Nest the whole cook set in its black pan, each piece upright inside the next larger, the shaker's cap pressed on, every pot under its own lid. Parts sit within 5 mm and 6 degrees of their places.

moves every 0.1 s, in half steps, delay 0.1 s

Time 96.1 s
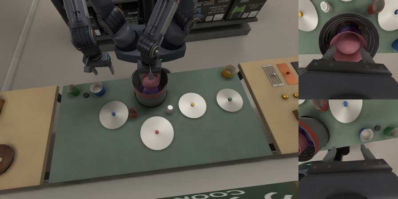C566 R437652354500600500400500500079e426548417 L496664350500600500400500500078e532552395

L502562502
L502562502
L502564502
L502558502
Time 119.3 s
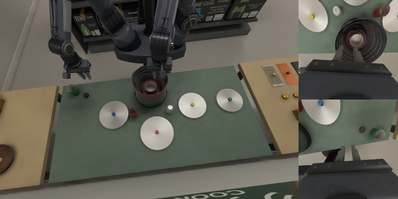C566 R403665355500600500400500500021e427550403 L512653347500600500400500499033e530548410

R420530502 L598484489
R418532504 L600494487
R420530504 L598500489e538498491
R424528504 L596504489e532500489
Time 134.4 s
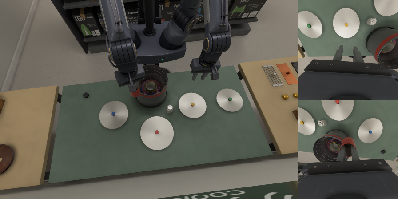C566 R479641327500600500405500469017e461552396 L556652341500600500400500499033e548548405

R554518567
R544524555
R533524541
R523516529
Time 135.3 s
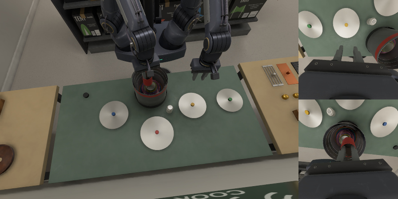C566 R493647343500600500405500469017e465550405 L556652341500600500400500499033e548548405

R511536534
R513544536
R511546528
R504546516
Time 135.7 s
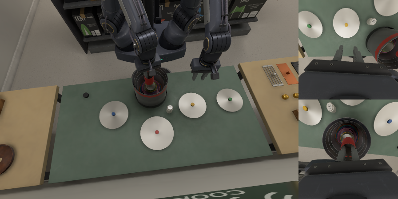C566 R495655348500600500405500469017e468551405 L556652341500600500400500499033e548548405

R500546508
R498544502e527514481
R498548502
R500554502
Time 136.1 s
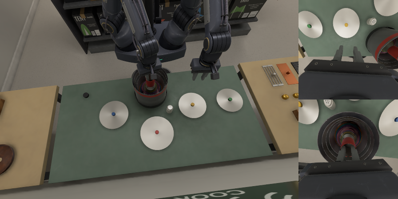C566 R496664350500600500405500469017e472553402 L556652341500600500400500499033e548548405

R500562502
R498562502
R498554502
R498540502
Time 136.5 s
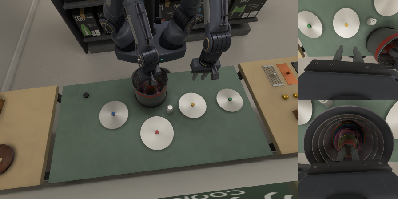C566 R496679350500600500405500469017e479559393 L556652341500600500400500499033e548548405

R498528502
hold
R500502502
hold
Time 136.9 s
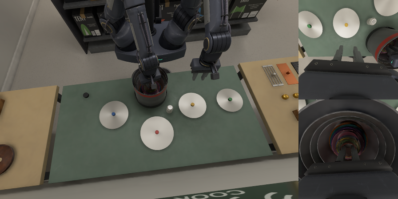C566 R496684350500600500405500469017e480561391 L556652341500600500400500499033e548548405

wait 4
R500500502
hold
hold
R500500502500500500491
hold
hold
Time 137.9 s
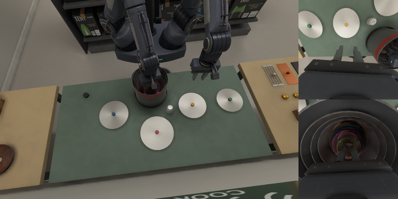C566 R496684350500600500405500469017e480561391 L556652341500600500400500499033e548548405

hold
hold
hold
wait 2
R496472502 L502498504
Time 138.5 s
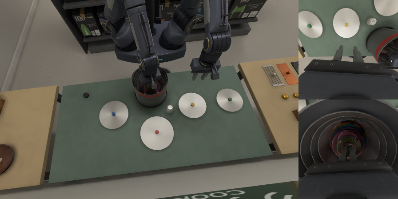C566 R496684350500600500405500469006e480561391 L556652341500600500400500499033e548548405

R490442500 L506498506
R478420501 L510498508
R464410501 L510498506
R448408501500502500500 L512498506
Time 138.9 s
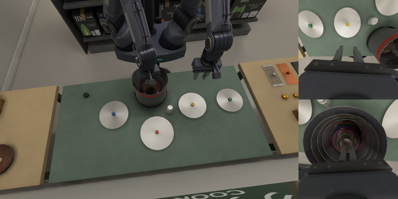C566 R492669349500600500405500469006e471553400 L558652342500600500400500499033e549547405

R434416502500504500500 L512498506
R420434500500506502500e437476538 L514498508
R410452501500508502500e439482532 L518498507
R404478501500508502500e442490518 L518500507
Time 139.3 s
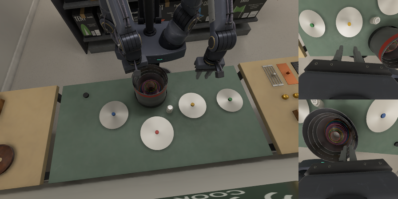C566 R477655349500600500404500472006e459548407 L561652343500600500400500500033e551547406

R398502501500510502500e450496503 L518498507
R394520501500510500500e460500493 L520498509
R400532501500510500500 L520498509
R402542501500512502500 L518500507
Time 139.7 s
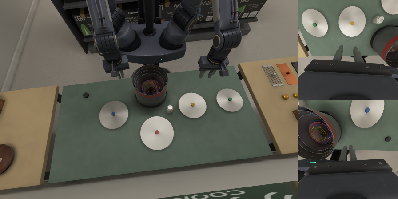C566 R455656349501600500402501480006e447546409 L566652345500600500400500499033e553547407

R406546501500512502500 L518498507
R406546501500510500500 L518498507
R408546501500510500500 L516498508
R406546501500510502500 L514500508
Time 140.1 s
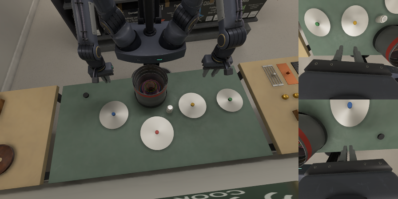C566 R432668349501600500401501489006e440549399 L570652346500600500400500500033e556547408

R406546501498510502500 L512500508
R408546501498510500500 L512498508
R406546503500510500500 L512498506
R406546501500508500500 L512498506
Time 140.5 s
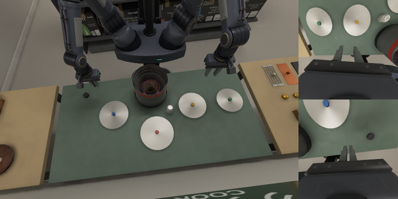C566 R414677349500600500400500496006e434553391 L573652347500600500400500499033e557547409

R408546501500506500500 L512498506
R416542502 L510498506
R426534502498502502500e461534469 L508500504
R440528502 L508500504
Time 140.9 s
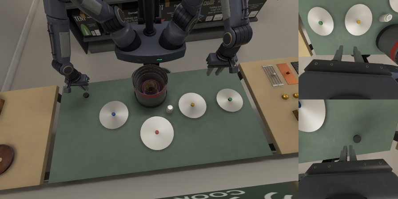C566 R392688349500600500400500500006e421563380 L575652347500600500400500499033e558547409

R458520501 L508498504
R480510501
R494502502500500500500
R500498502 L500500502
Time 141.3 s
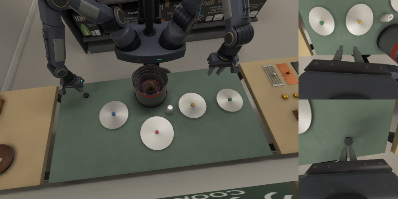C566 R386691349500600500400500500006e417566378 L576652348500600500400500499033e559547409

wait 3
R502498502
hold
R502498502
hold
hold
R500504502500500500540
